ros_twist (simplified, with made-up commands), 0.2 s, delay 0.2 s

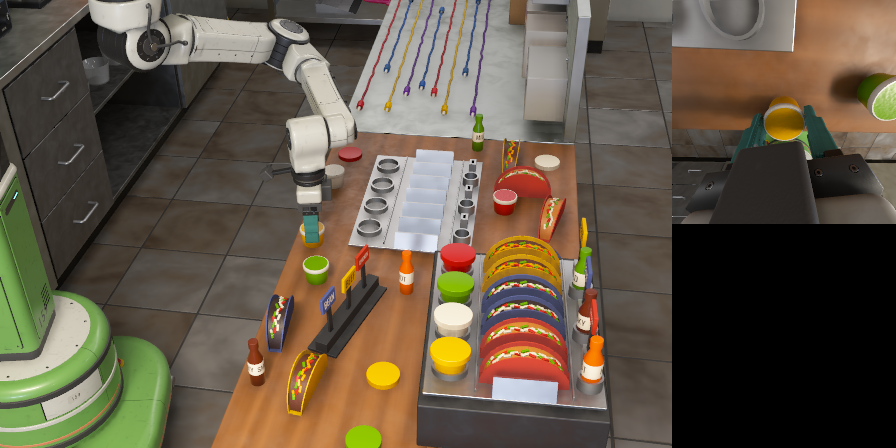R 657 -105 857, 0 0 -100, 0 -100 0, 52. Base. Camera 725 -1620 1917, -1 82 -57, 100 -2 -4

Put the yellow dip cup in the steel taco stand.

twist: {linear: {x: 0.010, y: 0.003, z: 0.074}, angular: {x: 0.00, y: 0.00, z: 0.00}}
gripper: {position: 0.051}
cmd_vel: {linear: {x: 0.000, y: 0.000}, angular: {z: 0.00}}
